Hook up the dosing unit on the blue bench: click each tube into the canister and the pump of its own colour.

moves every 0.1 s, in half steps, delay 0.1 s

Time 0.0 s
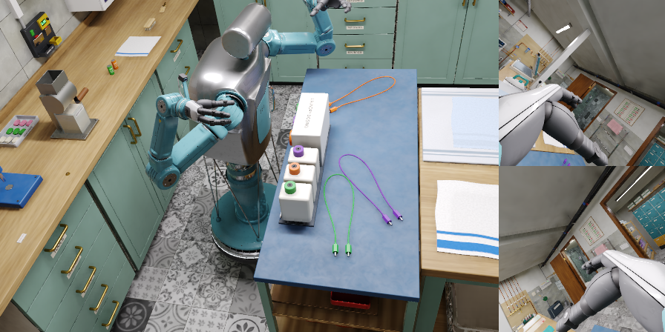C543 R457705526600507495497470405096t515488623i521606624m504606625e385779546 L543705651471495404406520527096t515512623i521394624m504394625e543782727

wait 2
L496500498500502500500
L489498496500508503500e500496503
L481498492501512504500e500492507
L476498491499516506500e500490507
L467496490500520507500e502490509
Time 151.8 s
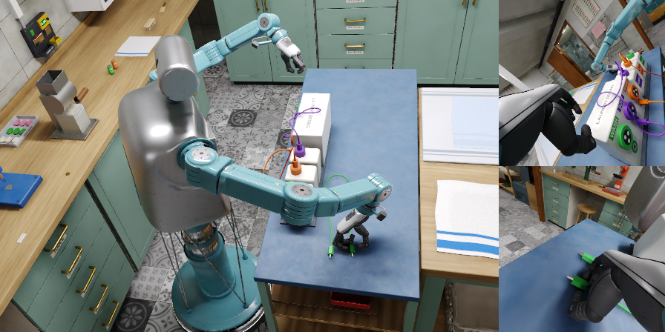C543 R537818476510591460401514507015t517526607i517568608m506543574e499746468 L510756635520594473445534576014t517473607i517432607m506456574e426749678

R501506502501492524500i500499499
R501504502499496516500
hold
hold
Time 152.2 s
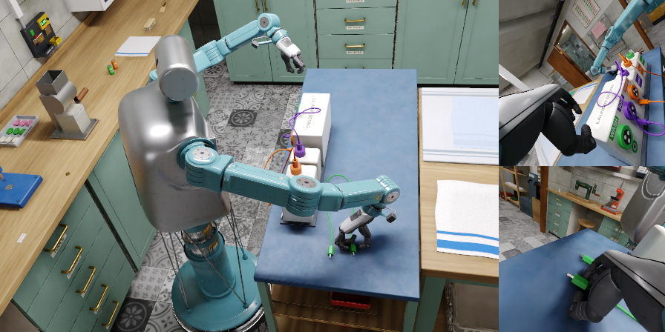C543 R538819477499592461400500503014t517526606i517567607m506543574e503750478 L510756635520594473445534576014t517473607i517432607m506456574e426749678

Rt500501500
hold
Rt501505500i501495500
hold
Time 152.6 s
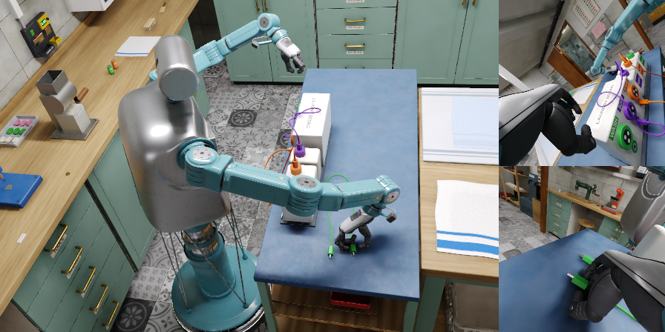C543 R538819477499592461400500503014t517527606i517567607m506543574e503750478 L510756635520594473445534576014t517473607i517432607m506456574e426749678

hold
Rt500502500i499502500
hold
Rt500502500
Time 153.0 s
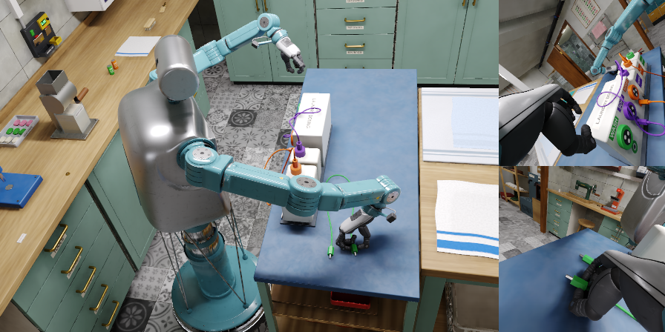C543 R538819477499592461400500503008t518531607i518564608m506544574e503750478 L510756635520594473445534576014t517473607i517432607m506456574e426749678

Rt500503500
Rt500503500
Rt500499500i500499500
Rt501507496i502491496m500500498
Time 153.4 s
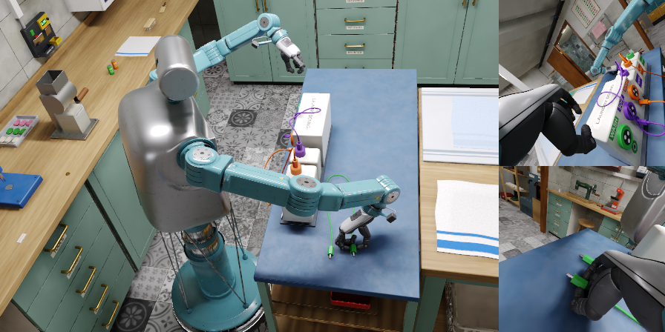C543 R538819477499592461400500503007t518533607i517566608m506544574e503750478 L510756635520594473445534576014t517473607i517432607m506456574e426749678

Rt501515491i503483491m500500497
Rt503522486i505479487m500500497
R500498500i504482490m500500497
R500492500i504482491m500500497
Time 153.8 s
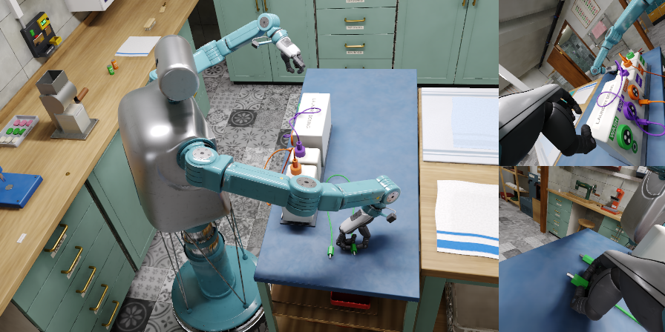C543 R538819477499592461400500503002t518535605i518561605m506543571e503750478 L510756635520594473445534576014t517473607i517432607m506456574e426749678

R498480501m500500497
R500470503m500500497e500476487
R499460506t502519488m500500497
R500450510
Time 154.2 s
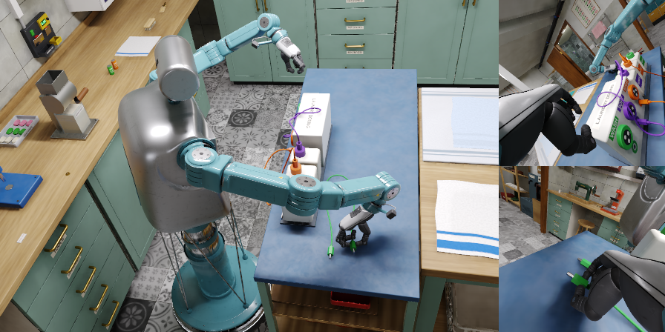C543 R538815477499592461400500503001t519536605i518562606m506544567e503747476 L510756635520594473445534576014t517473607i517432607m506456574e426749678

R500450513m500500497e500466493
R500458510e503466500
R500472507e504478502
Rt502519487i504481489m500501498e501490502
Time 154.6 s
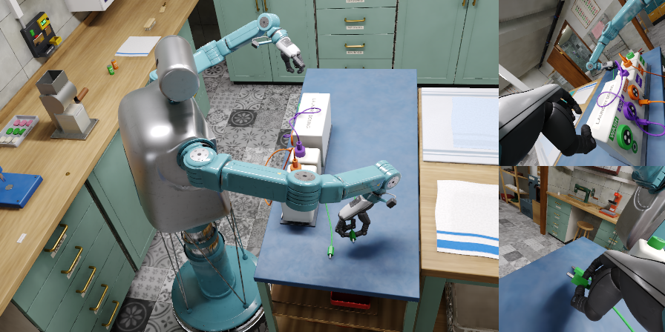C543 R538805479499592461400500503001t518537605i518562606m506544564e503741475 L510756635520594473445534576014t517473607i517432607m506456574e426749678

hold
hold
hold
R498492501508502497500
R495482504516504495500
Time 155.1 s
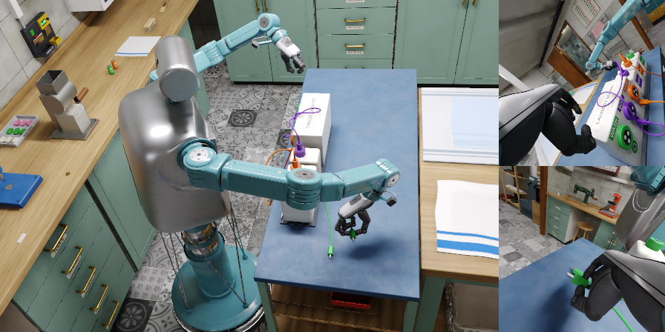C543 R538804479499592461400500503002t518537605i518562606m506545563e503740475 L510756635520594473445534576014t517473607i517432607m506456574e426749678

R484470509525504493500
R476462515531506491500
R473458521533508490500
R470460523536508491500
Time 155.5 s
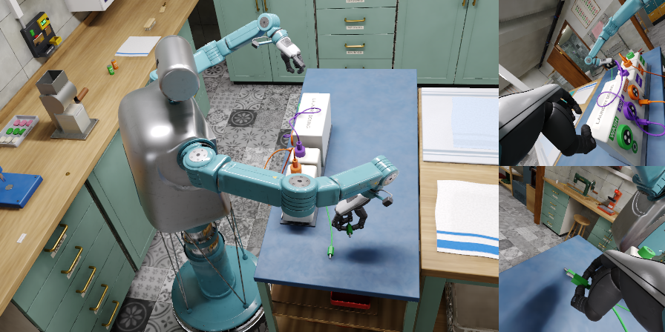C543 R535799482503597476400504506002t518537605i518562606m506545563e499736465 L510756635520594472445534576014t517473607i517432607m506456574e426749678

R468462524536508491500
R468462524536508491500
R468464524536508491500
R468466524536508491500
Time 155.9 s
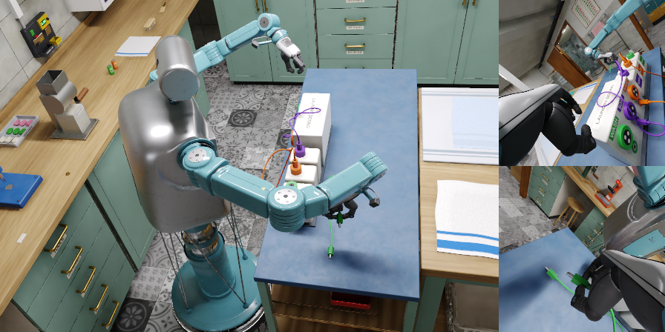C543 R529791488510599501401510514002t518537605i518562606m506545563e490734452 L510756635520594472445534576014t517473607i517432607m506456574e426749678

R467468525536508491500
R467468525536508491500
R467468525534508492500
R468470527533508490500
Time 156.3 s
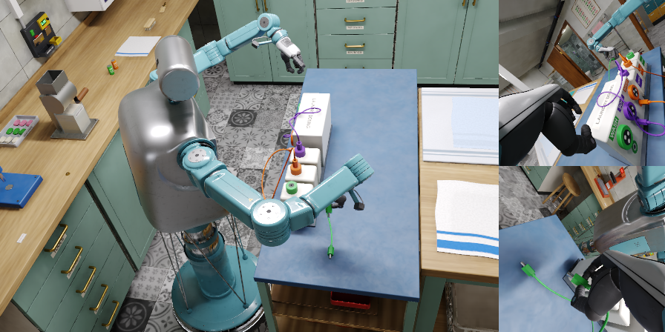C543 R522784495518595525403513523002t518537605i518562606m506545563e480734443 L510756635520594472445534576014t517473607i517432607m506456574e426749678

R466472528534508489500
R465472527536508491500
R463474528536508491500
R465474529536506491500
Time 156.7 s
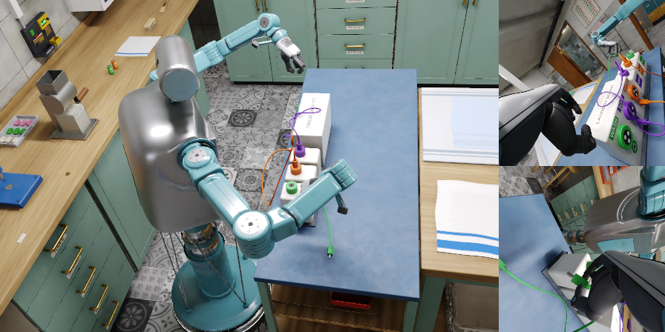C543 R515777501528584546406513532002t518537605i518562606m506545563e469735435 L510756635520594472445534576014t517473607i517432607m506456574e426749678

R465476529536506491500
R465476529536508491500
R463478531536508491500e443516481 Le500500500
R461480532534508489500
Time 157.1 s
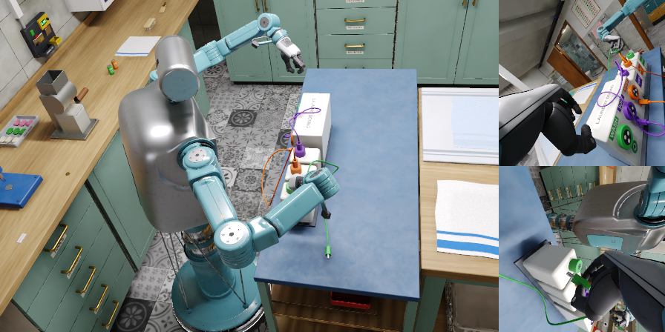C543 R508771508537568564409511540002t518537605i518562606m506545563e457736430 L510756635520594472445534576014t517473607i517432607m506456574e426749678

R461484535534506489500
R463490533536506491500
R468500527536506491500e450524493 Le500500500
R474510519534508489500e452536499
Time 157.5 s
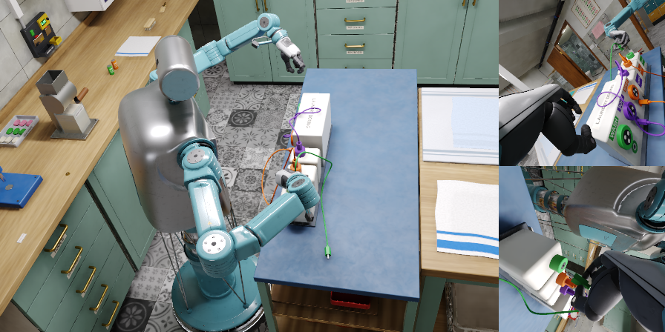C543 R500767516545547576412507548002t518537605i518562606m506545563e445739427 L510756635520594472445534576014t517473607i517432607m506456574e426749678

R484514512527506492500e464532499
R494512505518504494500e478524501
R498508501e491514502
hold
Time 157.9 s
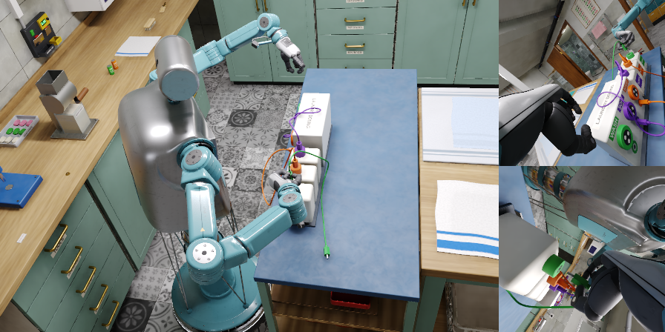C543 R497768519551528581415502553002t518537605i518562606m506545563e437745427 L510756635520594473445534576014t517473607i517432607m506456574e426749678

R500500500500500500500
hold
hold
hold
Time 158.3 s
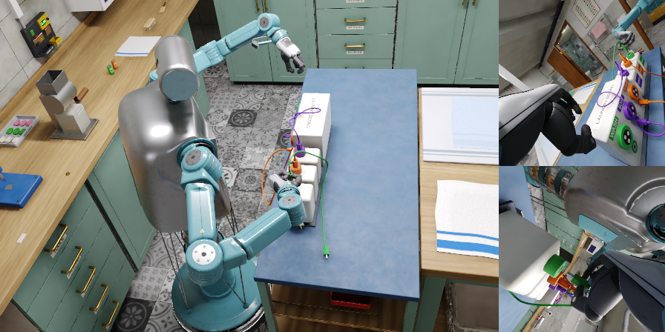C543 R497768519552527581415502553002t518537605i518562606m506545563e437746427 L510756635520594473445534576014t517473607i517432607m506456574e426749678

hold
hold
hold
hold
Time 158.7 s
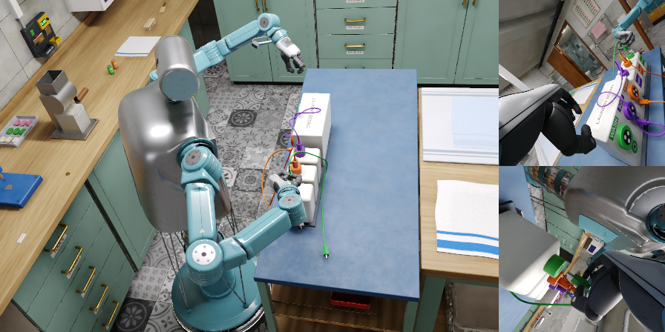C543 R497768519552527581415502553002t518537605i518562606m506545563e437746427 L510756635520594473445534576014t517473607i517432607m506456574e426749678

hold
R500506503499500496500
R498512504497500492500e498506501
R497514502e497514502
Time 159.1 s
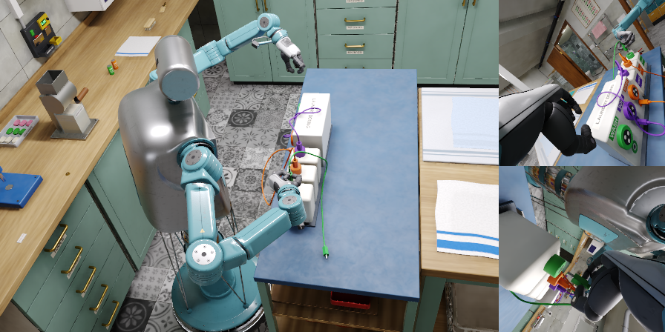C543 R497769519552527581415503553002t518537605i518562606m506545563e437746427 L510756635520594473445534576014t517473607i517432607m506456574e426749678

R500512500e497516502
R502510499e498510501
R500510500e500512503
R500512500e500514503
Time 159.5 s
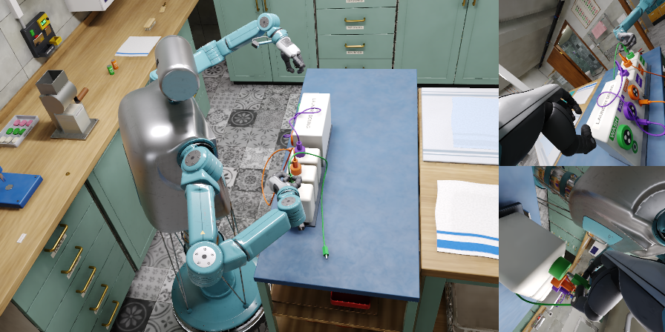C543 R497771520552526581415506553002t518537605i518562606m506545563e436749428 L510756635520594473445534576014t517473607i517432607m506456574e426749678

R500508500e500510503
R500506500e498506501
hold
hold
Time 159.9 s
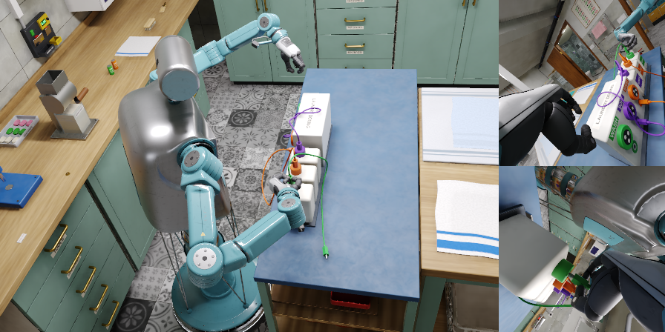C543 R497773520552527581415506553002t518537605i518562606m506545563e436751428 L510756635520594473445534576014t517473607i517432607m506456574e426749678

hold
hold
hold
hold
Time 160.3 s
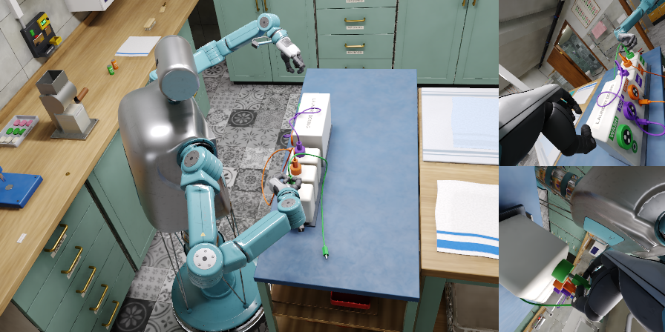C543 R497773520552527581415506553002t518537605i518562606m506545563e436751428 L510756635520594473445534576014t517473607i517432607m506456574e426749678

hold
R502510499t504520486
R503518498e502510503
R505524496502500503500e504516505
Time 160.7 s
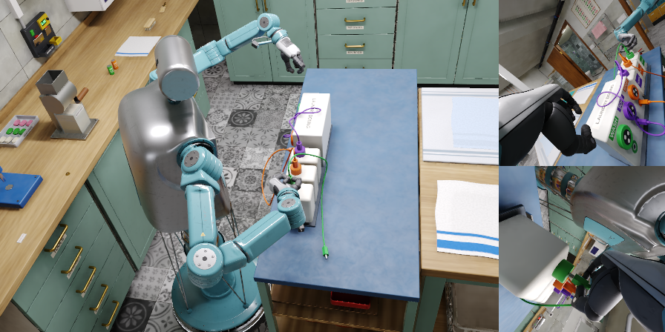C543 R497773520552527581415506553002t517537605i518562606m506545563e436751428 L510756635520594473445534576014t517473607i517432607m506456574e426749678

R505526496504500505500e504516505
R506530495502500506500i504480488e504518505
R506530495501500504500e504516505
R506526495501500504500e501518504
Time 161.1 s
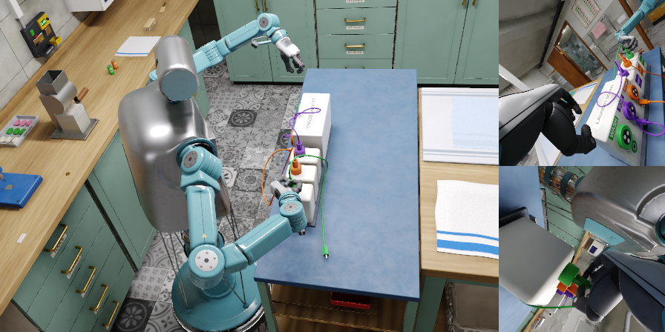C543 R497776520551526582415502553001t516537604i518562606m506545563e437754429 L509756635520594472445534576014t517473607i517432607m506456574e426750678

R506526495t505519489e498518504
hold
R506524498
hold
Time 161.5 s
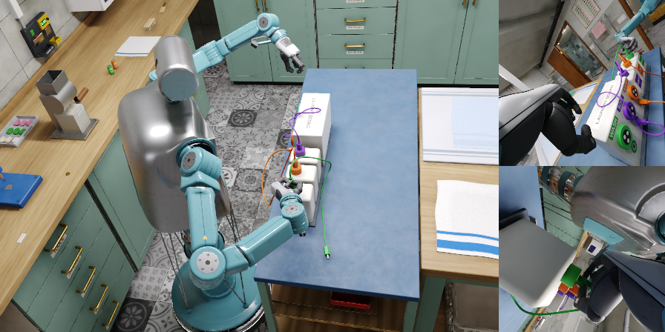C543 R497777520551527582415500553001t514538603i518563607m506545562e437757429 L509756635520594472445534576014t517473607i517432607m506456574e426749678

hold
R504514499
R503506500
R503502500
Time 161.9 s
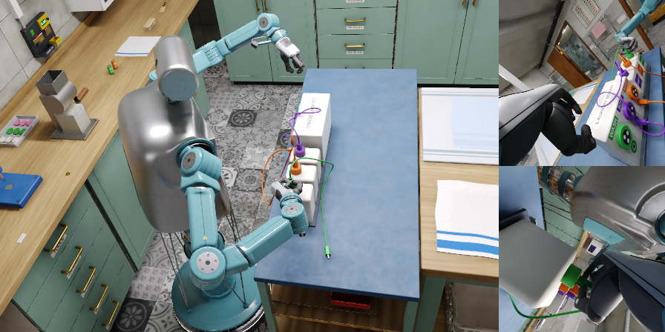C543 R497777520551527582415500553001t514538603i518563607m506545562e437756429 L509756635520594472445534576014t517473607i517432607m506456574e426750678

R500498500
R500496500
R498496501
R498496501
